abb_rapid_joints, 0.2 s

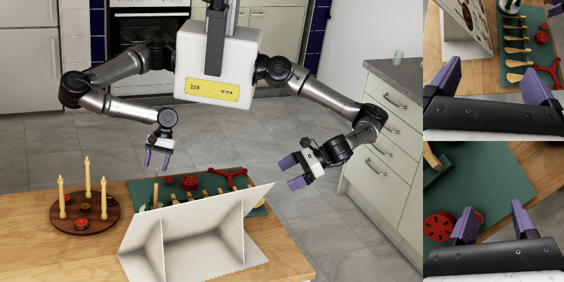R joints 84 36 -112 139 -138 90 106, 373 -132 87, 46 -7 -89, 4 -99 10, 54. L joints 36 72 -35 108 120 -57 129, 485 322 212, 27 -79 -55, -94 -35 5, 94. Torso joints 471. Base. Camera 1898 264 1101, -86 -12 -50, -18 98 9
T_ROB_R: MoveAbsJ [83.5,35.9,-111.8,139.1,-137.9,90.2,105.8], vmax, fine, tool0;
T_ROB_R: g_MoveTo 53.8;
T_ROB_L: MoveAbsJ [35.8,72.1,-35.1,108.4,119.9,-56.8,129.0], vmax, fine, tool0;
T_ROB_L: g_MoveTo 94.0;
Set_torso [471.2];
Set_base [0.0,0.0,0.0];

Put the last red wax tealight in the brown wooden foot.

T_ROB_R: MoveAbsJ [79.0,30.4,-112.4,138.9,-144.6,93.1,114.1], vmax, fine, tool0;
T_ROB_L: MoveAbsJ [35.8,72.1,-35.1,108.5,120.0,-56.7,129.0], vmax, fine, tool0;
Set_base [0.1,0.1,0.0];
